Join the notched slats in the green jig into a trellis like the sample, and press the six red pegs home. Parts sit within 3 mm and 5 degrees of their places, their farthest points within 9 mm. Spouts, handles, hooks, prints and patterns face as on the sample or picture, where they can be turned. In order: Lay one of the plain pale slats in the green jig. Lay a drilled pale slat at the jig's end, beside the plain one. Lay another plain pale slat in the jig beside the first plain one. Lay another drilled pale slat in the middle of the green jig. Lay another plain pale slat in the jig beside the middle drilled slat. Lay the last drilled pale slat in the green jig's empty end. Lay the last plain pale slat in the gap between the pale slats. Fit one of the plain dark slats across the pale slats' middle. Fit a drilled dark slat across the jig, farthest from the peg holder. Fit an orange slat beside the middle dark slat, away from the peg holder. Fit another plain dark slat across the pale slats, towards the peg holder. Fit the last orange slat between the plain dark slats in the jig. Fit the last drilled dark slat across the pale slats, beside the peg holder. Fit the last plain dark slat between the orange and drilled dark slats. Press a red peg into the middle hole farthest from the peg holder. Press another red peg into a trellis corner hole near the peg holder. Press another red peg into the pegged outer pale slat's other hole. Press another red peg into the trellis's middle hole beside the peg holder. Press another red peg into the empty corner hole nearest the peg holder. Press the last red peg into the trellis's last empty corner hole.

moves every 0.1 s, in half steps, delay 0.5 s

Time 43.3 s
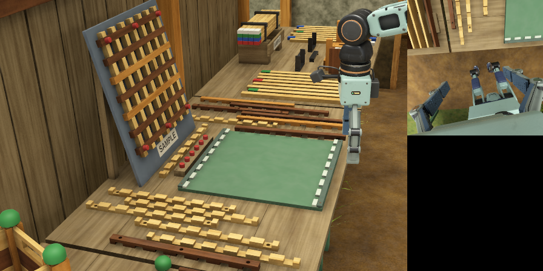C524 R577636531499600500517500598138e649546484

hold
B501499500
B503496498
B507491496
B510486495
B513483494
B516479492
B519475491
B521471489
B522470488
B524467487
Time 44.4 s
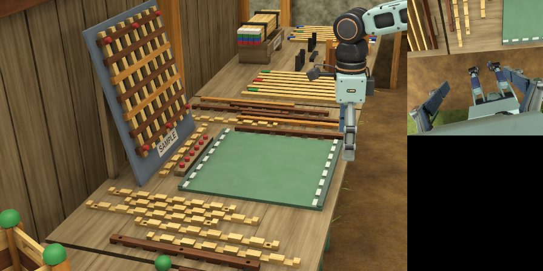C524 R574636537499600500519500598138e646546490

B526465487
B528463486
B528462486
B528463486
B528463486
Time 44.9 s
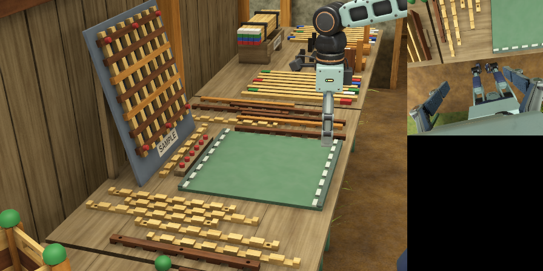C524 R566636557499600500523500597138e635546509

B527463486
B526464487
B525466487
B523469488
B521471489
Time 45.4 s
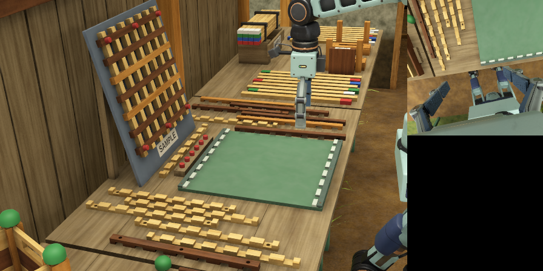C524 R557636585499600500528500596138e623546534

B520474490
B517477491
B514481493
B511485495
B509489496
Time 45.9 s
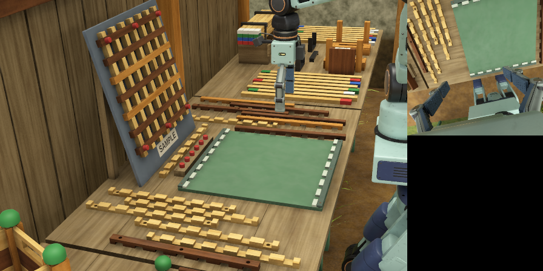C524 R549636612499600500532500595138e613546556

B505494497
hold
hold
hold
hold
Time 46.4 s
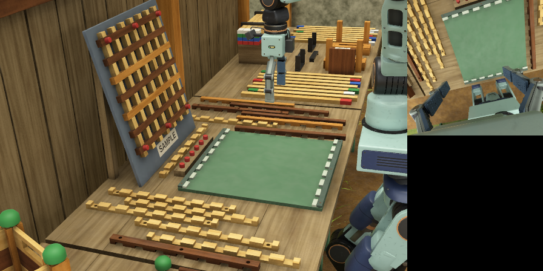C524 R546636627499600500535500594138e608546569

R499502497500500500460
R494510486500500500460
R487520469500500500460
R477534448500500500460
R469544428500500500460e494522468
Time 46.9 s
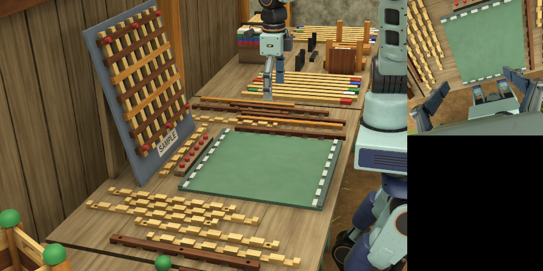C524 R546636628499600500535500594138e608546569

R465550419500500500460e490528461
R463552414500500500460e490530463
R462552416499500502460e489530465
R460552415499500502466e489534465
R461550413e486536466
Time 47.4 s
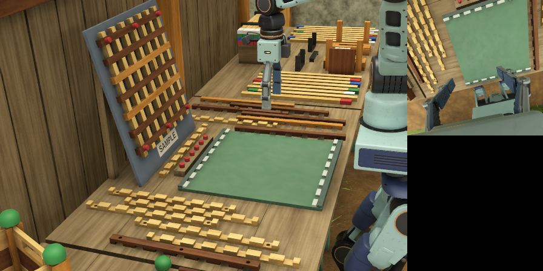C524 R542641620499600500535500594101e607549565

R463550414e486536466
R461550413e485540468
R460548412e484542469
R460548410e482544469
R461548413e481544470
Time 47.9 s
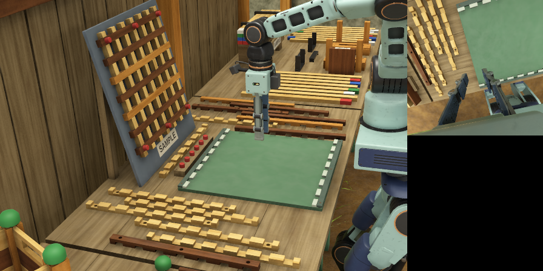C524 R531656596500600501535499593030e604559554

R460548415e480546474
R461548413e479550476
R463552414
R463558418
R466560426
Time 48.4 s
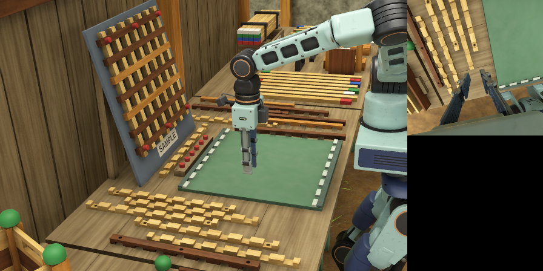C524 R521670572500600501536499593030e599572545

R469560433
R474548449
R484534465
R492516485
hold
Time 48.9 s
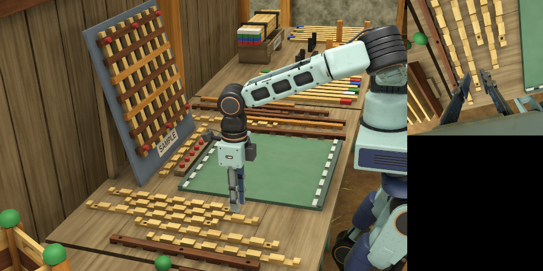C524 R511685549500600501536499593030e592587538

hold
hold
hold
hold
R501516498
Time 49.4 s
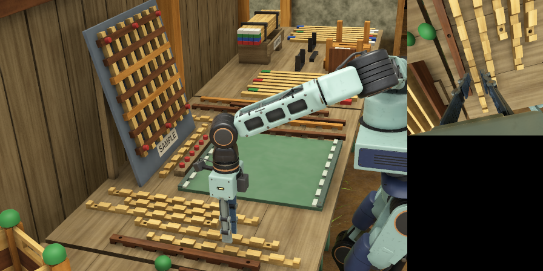C524 R506695539500600500536500593030e589594537

R501534498
R501542498
R500538500
R500534500
R500526500
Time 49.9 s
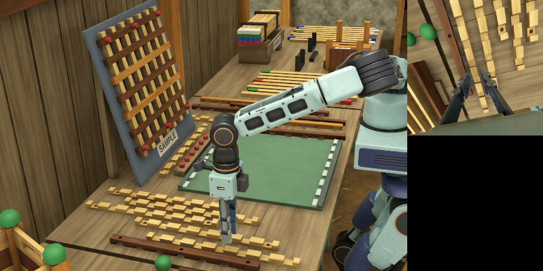C524 R506696539499600500536500593030e589595537

R500514500
hold
hold
R500500500500500500481
hold
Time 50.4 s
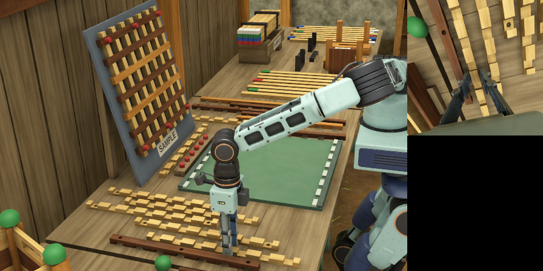C524 R506706538500600500536500593030e587600536

hold
hold
hold
hold
R500498500
R500482500
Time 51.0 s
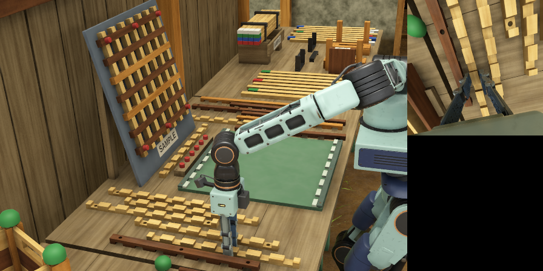C524 R506706538500600500536500593021e587600536

R500464500
R502446505
R505440516
R513454536
R522472558
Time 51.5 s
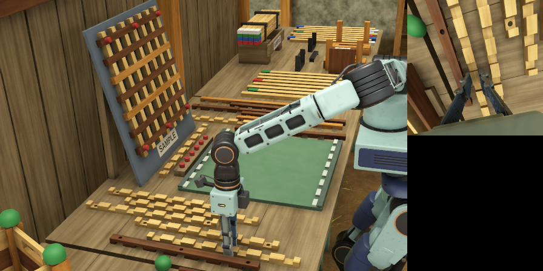C524 R506706538500600500536500593021e587600536

R528490577
R532496591501500498500
R536500597
R535500599
R537500600
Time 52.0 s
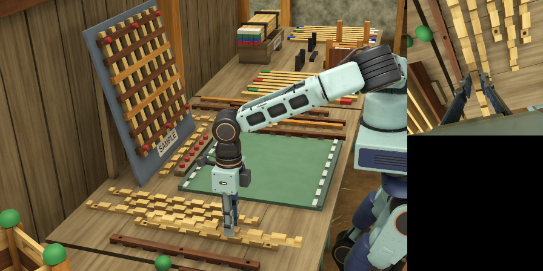C524 R509693546499600500535501593021e591590538

R535500599
R534500596
R535500599501500498500
R535498599e473484527
R535500599
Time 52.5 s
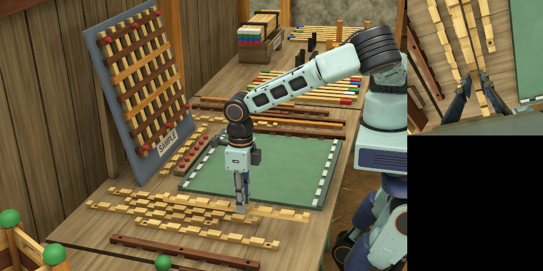C524 R519692573500600500535501594021e590581543

R534502596
R534504596
R532512592
R529522580500500500500
R519528555
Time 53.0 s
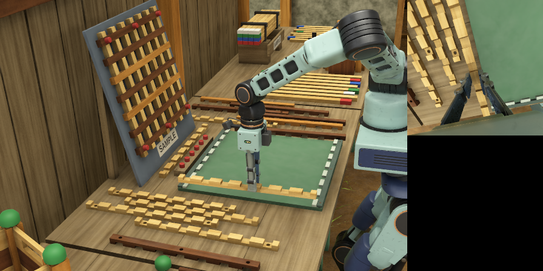C524 R529692600500600499535501594021e583575551

R510528532
R506518514
hold
hold
hold
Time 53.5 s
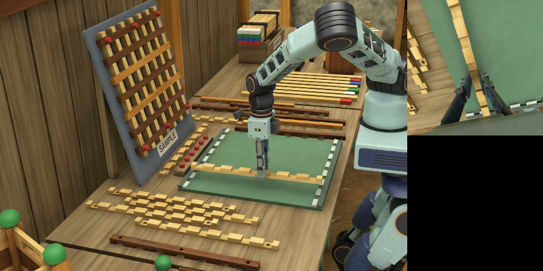C524 R537697622500600499535501594021e571573562

R499504502
R498508504500502500500
R498512504
R498512504
R500510500
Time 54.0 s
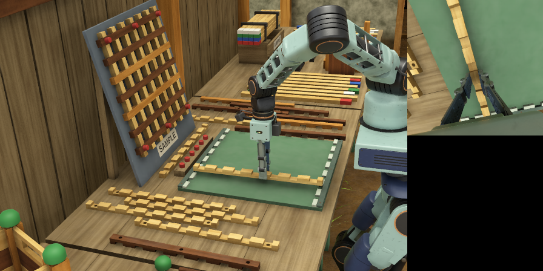C524 R537699624500600500535500594021e569575563

R502508496
R501508498
R500506500
R500504500
hold
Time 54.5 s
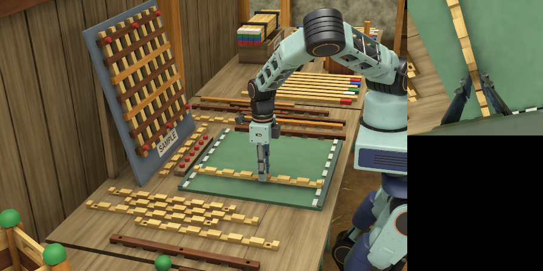C524 R537702625500600500536500593021e567577563

hold
R500502500498500499513
hold
hold
hold
R500490500
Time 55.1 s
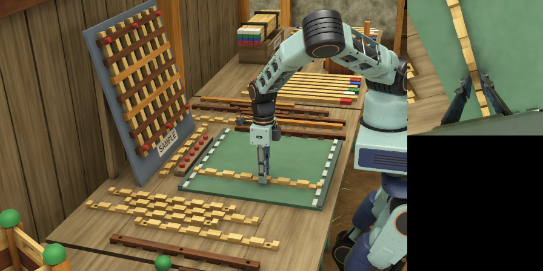C524 R537703624500600500536500593021e567577563

R500474500
R497458496
R489448490
R477454475
R462474456501500498500
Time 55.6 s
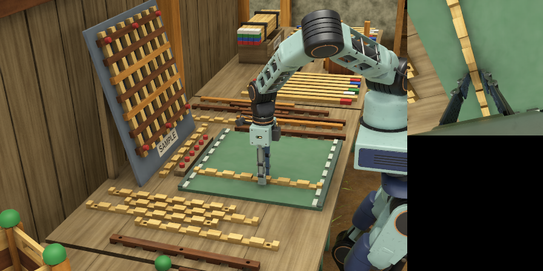C524 R537703624500600499536500593034e567577564

R446490439
R435496429
R432500423
R432502423
R430500422
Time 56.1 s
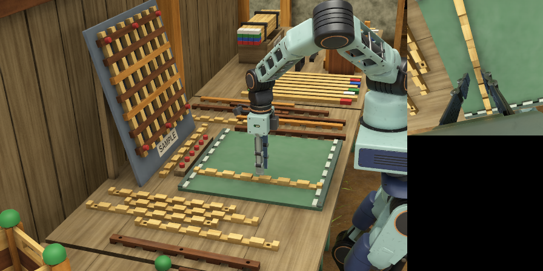C524 R534692621500600499536501593034e574572560

R431500424501502503500
R431500424
R429500419
R432500423
R433500425
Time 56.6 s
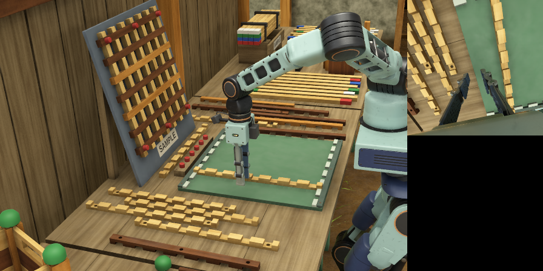C524 R515691600501600500536500593034e576580553

R432502427
R434508431
R445512441
R464516461
R480514478
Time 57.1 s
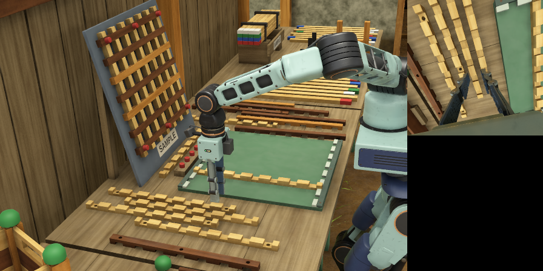C524 R498691581501600501537499593034e573588550

R492508494
R498502499
hold
hold
R498514499
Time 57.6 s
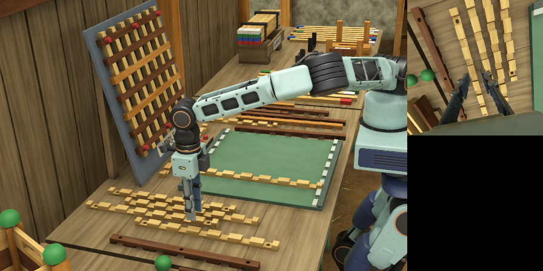C524 R482694563501600501537499593034e565600551

R499530497
R498540499
R500540500
R500536500
R500530500
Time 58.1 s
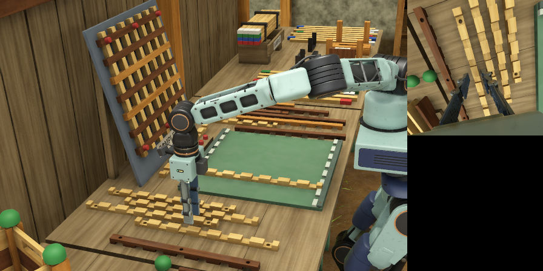C524 R482695563500600500537500593034e565600551

hold
R500504500
hold
R500500500500500500477
hold
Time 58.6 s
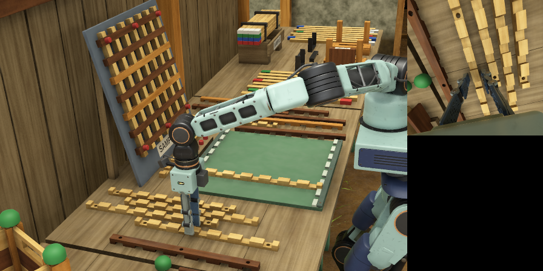C524 R482705562500600500537500593034e564606551

hold
hold
hold
hold
R500490500
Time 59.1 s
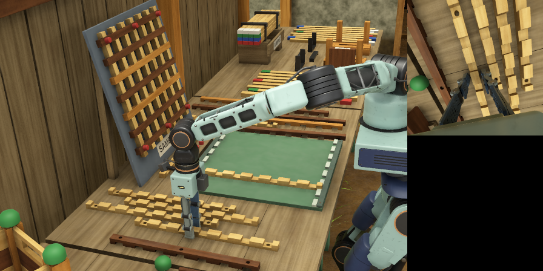C524 R482706562500600500537500593027e563606551

R500474500
R503456504
R505444507
R513444518
R525460535
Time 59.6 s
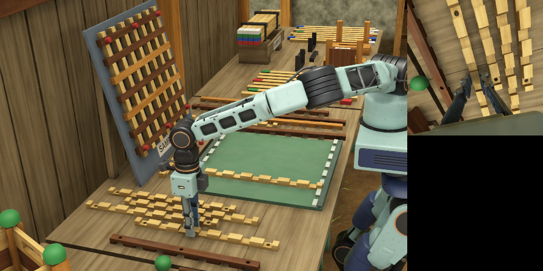C524 R482706562500600500537500593021e564606551

R537480555
R549492572
R556498580
R558500584
R557500583501498498500
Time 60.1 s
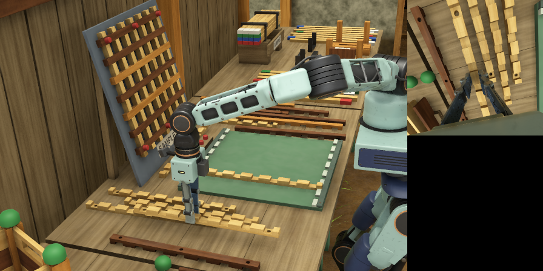C524 R484694565499600500537500593021e567596551

R557500583e503476511
R557500583e500480513
R557502583
R552508578
R549518572
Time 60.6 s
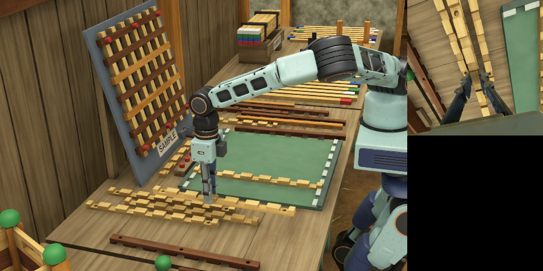C524 R498692586499600500536501593021e571586552

R540526558
R526530538
R511524517
R504512505500500500500
hold
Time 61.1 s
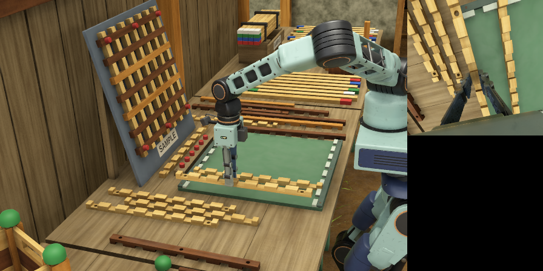C524 R513694608499600500536500593021e570581557

R500498500
hold
R498500499
R497506501
R498510504
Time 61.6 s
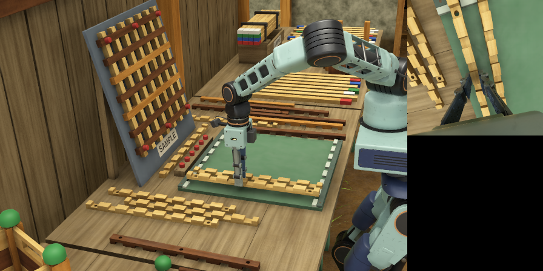C524 R518699615500600500536500593021e567582559

R498514504
R500514500
R502510496
R502508496
R498508499
hold
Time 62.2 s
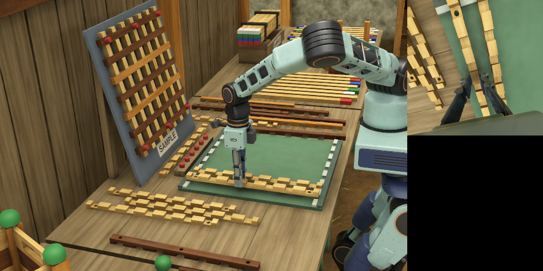C524 R518701616500600500536500593021e566583560

R499502502
hold
hold
R500502500501500503510
R500502500501500503508
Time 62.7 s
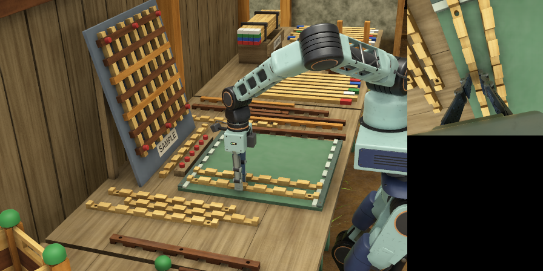C524 R518703615500600500536500593021e565584560

hold
R499500502500500500500
R500490500
R500472500
R495454497
R484446492
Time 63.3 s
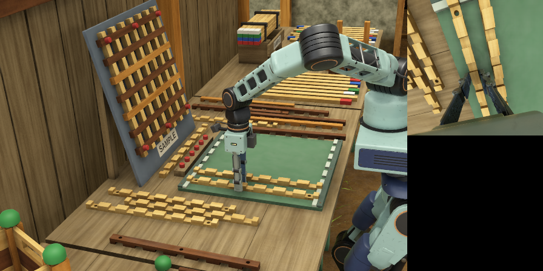C524 R518704616500600500536500593029e565584560

R463456481
R440476467
R421492457
R409500454
R402502450
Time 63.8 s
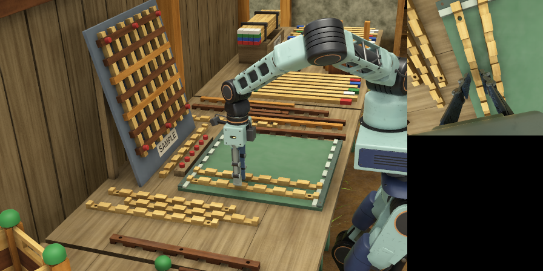C524 R516695615499600500536500593029e568580560

R403500448
R406502450
R409506454499500502500
R423512461
R445516472
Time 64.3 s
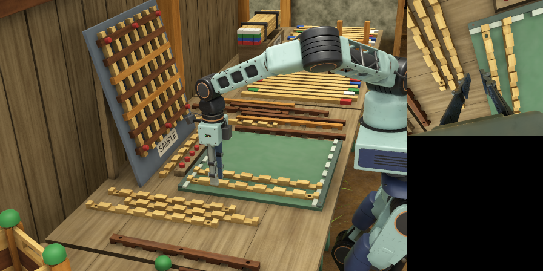C524 R494692603500600500536500593029e563588560

R468514484
R488508494
R496502498
hold
hold
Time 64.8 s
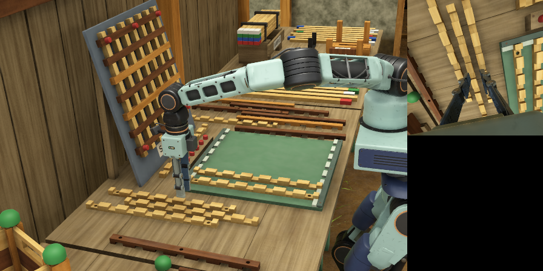C524 R473694592501600500536499593029e553601566

R500514500
R498530499
R498540499
R500540500
R500538500
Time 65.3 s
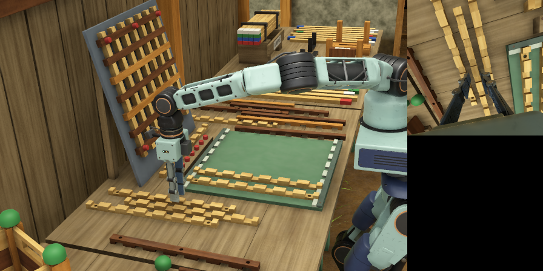C524 R471695591500600500536500593029e552602566

R499528502
R500514500
hold
hold
R500500500500500500482
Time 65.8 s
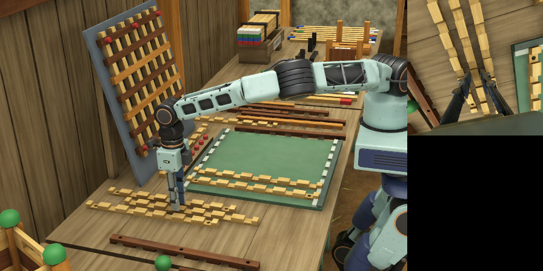C524 R471704591500600500536500593029e551607567

hold
hold
hold
hold
hold
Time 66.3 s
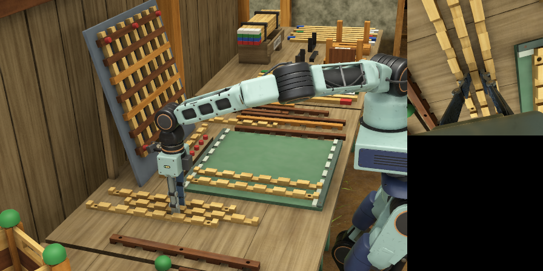C524 R471706591500600500536500593027e551608567

R500498500
R500482500
R502462501
R505446503
R513440509
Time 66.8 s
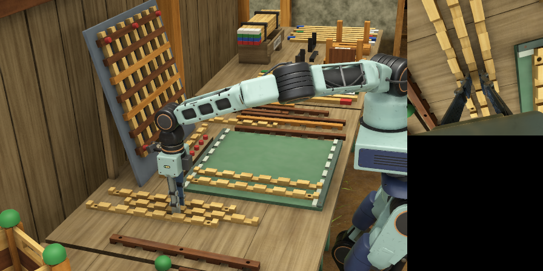C524 R471706591500600500536500593021e551608567

R532454521
R551472533
R569488546
R577496555
R585500561
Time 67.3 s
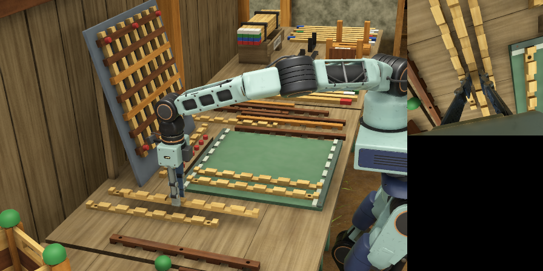C524 R472696592499600500536500593021e553601566

R583500562
R582500564
R580500568
R576500570
R573500573
